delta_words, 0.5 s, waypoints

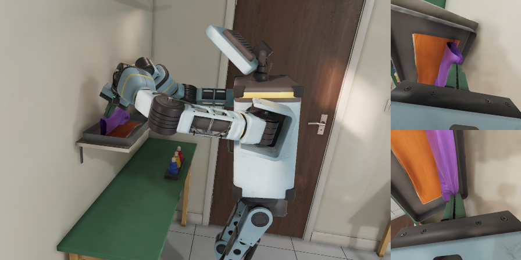R -302 340 1280, -45 87 20, -88 -47 4, 2. L -329 340 1098, -44 86 27, -89 -46 1, 2. Base. Camera 804, 3 33 95, 100 -9 0

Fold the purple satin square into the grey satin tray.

R right 24 down 20 near 3 tipnear 1 cw 1 tipright 4 open 2 L right 23 down 21 near 3 tipnear 1 cw 1 tipright 4 close 2 B500500500
